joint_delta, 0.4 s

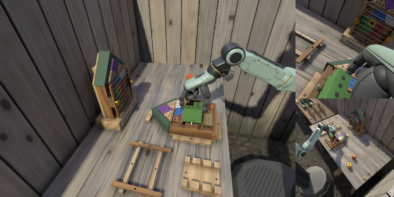R joints -39 5 115 1 -81 15, 463 352 143, -9 16 -98, 89 46 0, 48, tips 19 11 149, 19 102 150, 8 54 76, -14 51 68. Torso joints 761. Base. Camera 168 874 637, 60 -53 -59, -71 -70 -10

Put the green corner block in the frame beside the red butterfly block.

R499499501488499494485t501527497i502473497m500500500r500500500 B500500500
